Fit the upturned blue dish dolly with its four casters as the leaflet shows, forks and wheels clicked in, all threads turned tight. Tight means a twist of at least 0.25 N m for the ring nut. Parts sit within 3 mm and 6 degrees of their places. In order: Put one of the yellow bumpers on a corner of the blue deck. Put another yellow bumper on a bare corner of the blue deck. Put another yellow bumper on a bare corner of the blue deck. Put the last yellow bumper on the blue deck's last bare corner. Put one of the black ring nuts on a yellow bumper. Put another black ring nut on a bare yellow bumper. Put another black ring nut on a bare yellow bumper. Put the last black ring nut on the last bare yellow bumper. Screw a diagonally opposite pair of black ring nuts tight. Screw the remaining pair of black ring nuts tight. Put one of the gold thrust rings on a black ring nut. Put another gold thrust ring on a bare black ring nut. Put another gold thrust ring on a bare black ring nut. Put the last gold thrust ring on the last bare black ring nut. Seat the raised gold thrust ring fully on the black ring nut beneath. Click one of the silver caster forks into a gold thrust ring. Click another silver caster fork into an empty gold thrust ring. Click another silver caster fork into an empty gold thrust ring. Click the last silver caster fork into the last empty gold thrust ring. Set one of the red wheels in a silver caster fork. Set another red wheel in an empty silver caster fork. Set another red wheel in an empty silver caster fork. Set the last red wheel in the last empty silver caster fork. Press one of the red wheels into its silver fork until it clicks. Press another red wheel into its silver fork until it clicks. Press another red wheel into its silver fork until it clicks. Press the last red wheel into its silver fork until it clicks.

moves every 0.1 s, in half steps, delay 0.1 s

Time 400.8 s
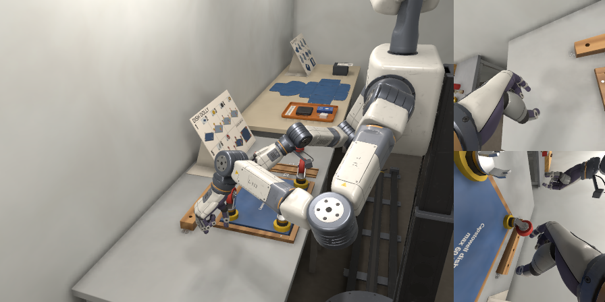C526 R514676561438568540444497417052t515501625i515593625m506544574r490541565l479539559e617664612 L482675482524597503596475511030t515484624i515422625m506456574r490460566l479461559e549627419

R560508619491544489500
R558510617491542489500
R556508618491542489500
R558508619491542489500
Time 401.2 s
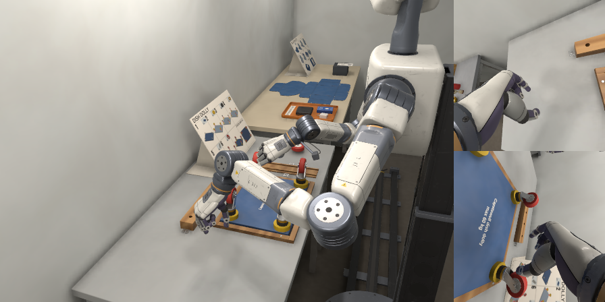C526 R527678583456575550423497436052t515501625i515593625m506544574r490540566l479538559e631664618 L482675482524597503596475511030t515484624i515422625m506456574r490460566l479461559e549627419

R558508617491542489500
R558508617491542491500
R558508619488542495500
R560508621486542497500
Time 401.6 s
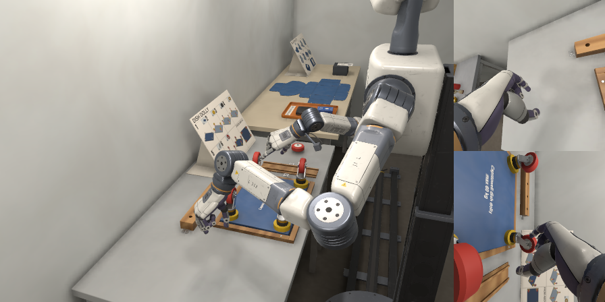C526 R540679609478581554407499463052t515501625i515593625m506544574r490540566l479539559e647660625 L482675482524597503596475511030t515484624i515422625m506456574r490460566l479461559e549627419

R560508621486540499500
R560508621486542499500e566472519
R560508619488542501500e561474512
R560508621488542501500e555474512
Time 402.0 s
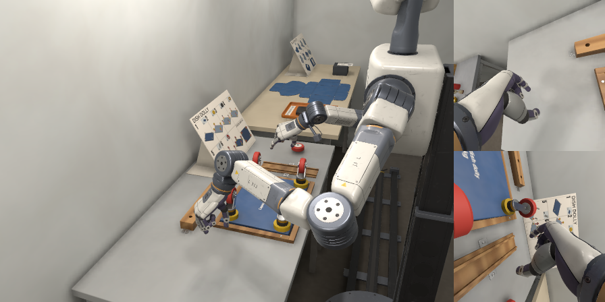C526 R551681629491586550401497486052t515501625i515593625m506544574r490540566l479538559e657655629 L482675482524597503596475511030t515484624i515422625m506456574r490460566l479461559e549627419

R560506621486542499500e549472513
R560506621486542499500e541472512
R560508619486540499500
R555508610488536499500
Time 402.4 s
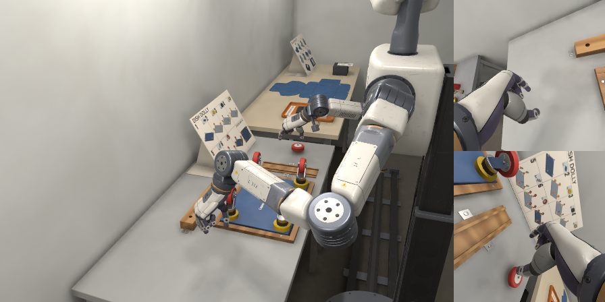C526 R563682651504590543401498514052t515501625i515593625m506544574r490540566l479538559e667650631 L482675482524597503596476511030t515484624i515422625m506456574r490460566l479461559e549627419

R548506596490532499500
R537504572492526499500
R527502553494520499500
R515502530
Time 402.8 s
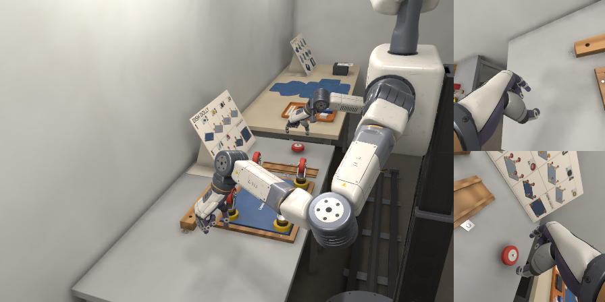C526 R573684670512593534406500535052t515501625i515593625m506544574r490540566l479538559e671646633 L482675482524597503596475511030t515484624i515422625m506456574r490460566l479461559e549627419

R507500513500504500500
hold
hold
hold
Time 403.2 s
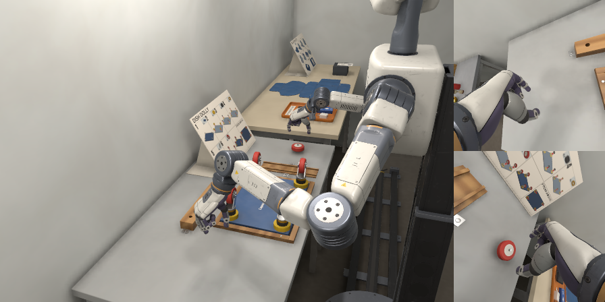C526 R575684674514594532408500540052t515501625i515593625m506544574r490540566l479539559e671646633 L482675482524597503596475511030t515484624i515422625m506456574r490460566l479461559e549627419

R497520492513494495500
R495538485525488493500
R494556477535482490500
R494558477539482490500
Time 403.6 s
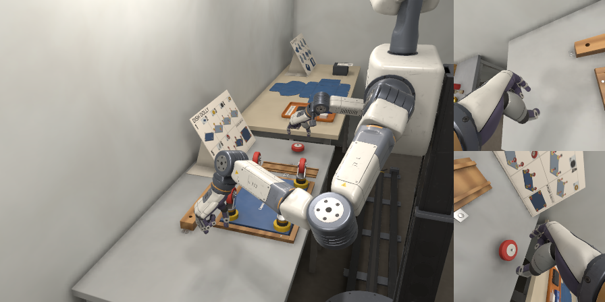C526 R575688672515590542406499535052t515501625i515593625m506544574r490540566l479539559e671647631 L482675482524597503596475511030t515484624i515422625m506456574r490460566l479461559e549627419

R494562483535482490500
R497560492529486491500
R501554506519490494500
R504546517
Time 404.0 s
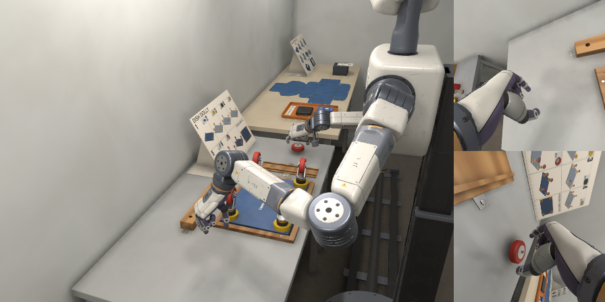C526 R574699670515577562403499525052t515501625i515593625m506544574r490540566l479539559e671652625 L482675482524597503596475511030t515484624i515422625m506456574r490460566l479461559e549627419

R506534523
R504526519
R503514510
hold
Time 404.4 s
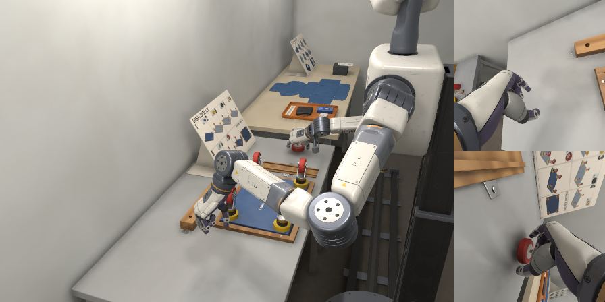C526 R575706674515576563403500523052t515501625i515593625m506544574r490540566l479539559e671653623 L482675482524597503596475511030t515484624i515422625m506456574r490460566l479461559e549627419

R500500500
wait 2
Rt500510500i500488500
hold
Rt500510500i500489500
Rt500509500i500490500
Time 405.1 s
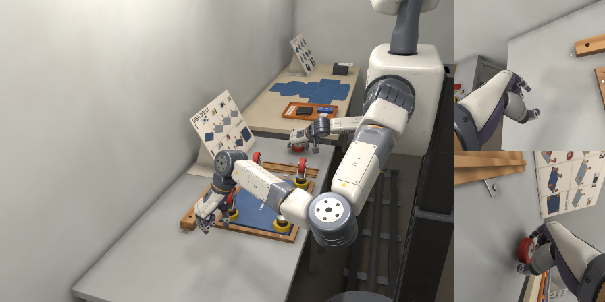C526 R575706674515576563403499523041t515507625i515584626m506544574r490540566l479539559e671653623 L482675482524597503596475511030t515484624i515422625m506456574r490460566l479461559e549627419

Rt500502500i500496500
Rt501509499i501489499m500500497r500501498l500501498
Rt501517498i502483497r500500497l501500497
Rt501518498i502483497m500500497
Rt501521498i502481497m500500497r500500497l501500497
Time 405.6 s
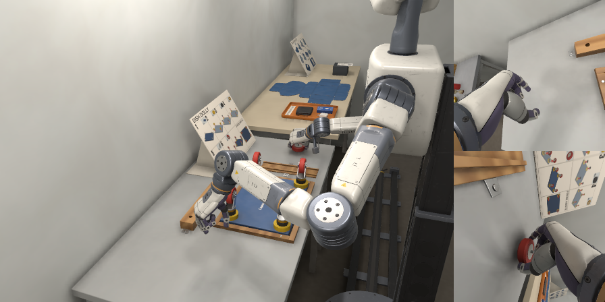C526 R575706674515576563403499523038t515509624i515580625m506544572r490540564l479539558e671653623 L482675482524597503596475511030t515484624i515422625m506456574r490460566l479461559e549627419

Ri501481497m500500497r500500497
Rm500500497l500500497
Rm500500497r500500497l500500498
hold
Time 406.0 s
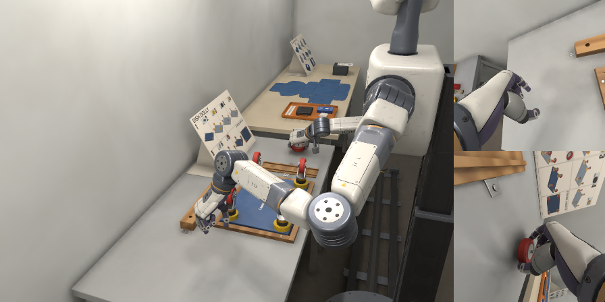C526 R575706674515576563403499523038t515509624i515580625m506544568r490540561l479539555e671653623 L482675482524597503596475511030t515484624i515422625m506456574r490460566l479461559e549627419

R500494500m500500497r500501497l500501498
R498466496
R497434488496496500500m500500497r500501498
R489424451484486500500
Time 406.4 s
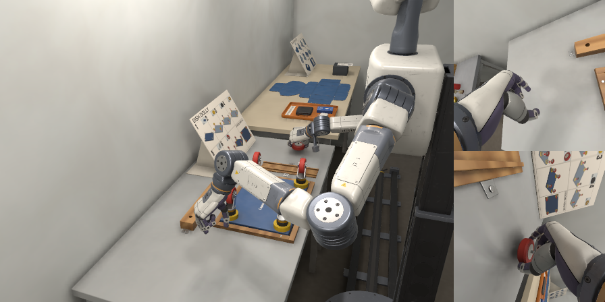C526 R575702674515576563403499523038t515509625i515580625m506544565r490541558l479540552e671653624 L482675482524597503596475511030t515484624i515422625m506456574r490460566l479461559e549627419

R481432412472476501500m500501498r500501499l500501499
R474444383464468502500e513454548
R473448376460464502500e505456551
R473454374458464502500r499501499l500501499e493462548
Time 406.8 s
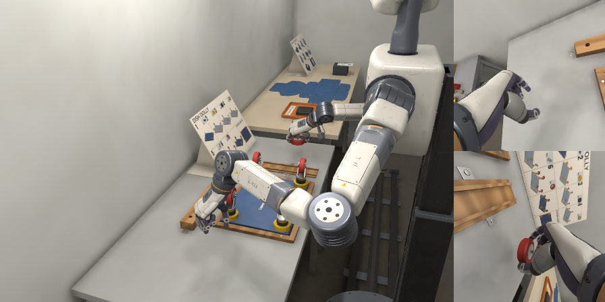C526 R570690657505586551400501507038t515509625i515580625m506545563r490542557l478541551e674645631 L482675482524597503596475511030t515484624i515422625m506456574r490460566l479461559e549627419

R471458374458464500500
R469460372458464496500
R467462372459464492500
R465464372459464490500
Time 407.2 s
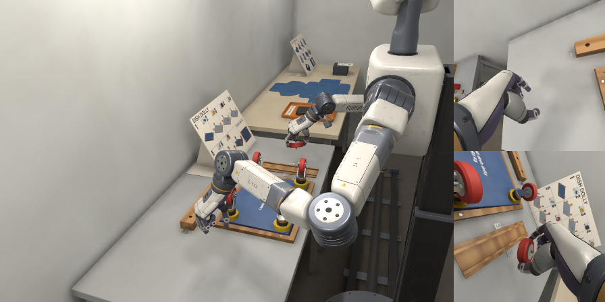C526 R564682632497597526401501483038t515509625i515580625m506545563r490542556l478542550e671640639 L482675482524597503596476511030t515484624i515422625m506456574r490460566l479461559e549627419

R465466374459462488500
R465468374459462488500
R465468372459464486500e403544488
R463474369462464482500e390552472
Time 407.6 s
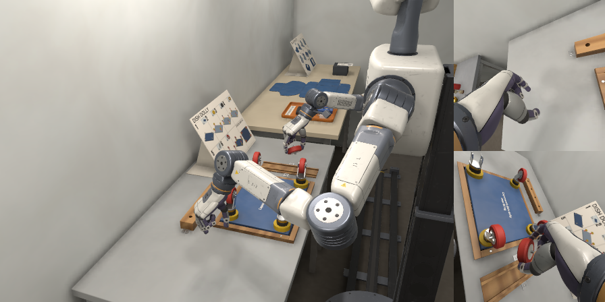C526 R558676607501600500408501460038t515509625i515580625m506545563r490542556l478542550e657643644 L482675482524597503596475511030t515484624i515422625m506456574r490460566l479461559e549627419

R461478369464464478500e377552461
R459482369466462476500
R461482369466464474500
R462484367466462474500
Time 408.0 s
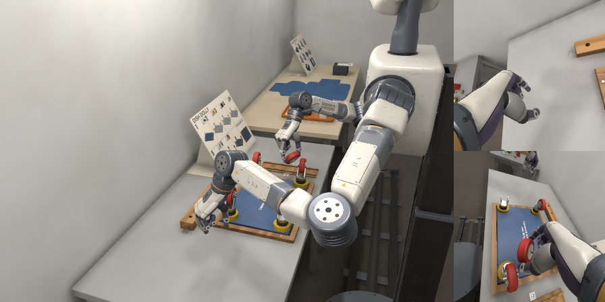C526 R552672581518596479421502439038t515509625i515580625m506545563r490542556l478542550e635652637 L482675482524597503596475511030t515484624i515422625m506456574r490460566l479461559e549627419

R462486367469464473500
R460490365471464469500
R460492363475464467500
R460494363477462465500e375486406
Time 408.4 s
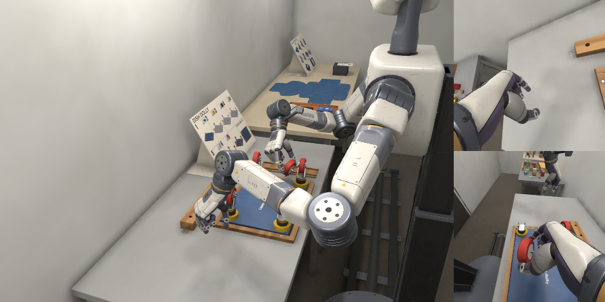C526 R545669555543584468438501421038t515509625i515580625m506545563r490542556l478542550e611657624 L482675482524597503596476511030t515484624i515422625m506456574r490460566l479461559e549627419

R462498365479464466500e383474405
R465502376481468468500
R471508394483472474500e417468411
R483522434490482483500e447474448
